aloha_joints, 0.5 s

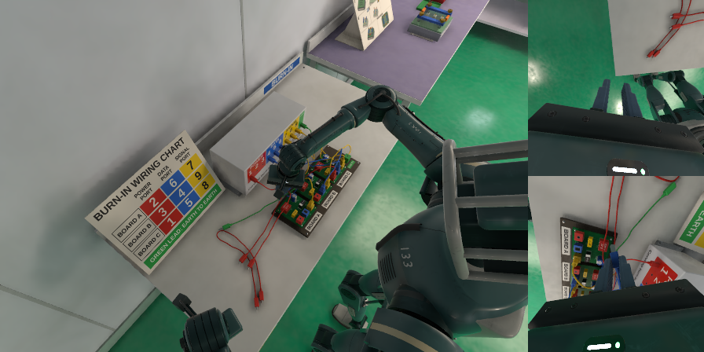R joints 98 27 -106 96 88 -76 -47, 492 -93 180, 13 -2 -99, 89 44 11, 13. L joints 78 81 -60 115 95 -102 12, 380 380 293, 8 -3 -100, -38 -92 0, 22. Torso joints 460. Base. Camera 251 398 1055, 30 -48 -82, -84 -54 1
[1.358, 1.411, -1.049, 2.007, 1.654, -1.786, 0.206, 0.20, 1.713, 0.467, -1.846, 1.674, 1.540, -1.322, -0.813, 0.12, 0.460, 0.000, 0.000, 0.000]

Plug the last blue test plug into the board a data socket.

[1.354, 1.412, -1.051, 2.009, 1.651, -1.780, 0.206, 0.20, 1.829, 0.401, -2.072, 2.045, 1.098, -1.423, -0.864, 0.07, 0.461, 0.000, 0.000, 0.000]
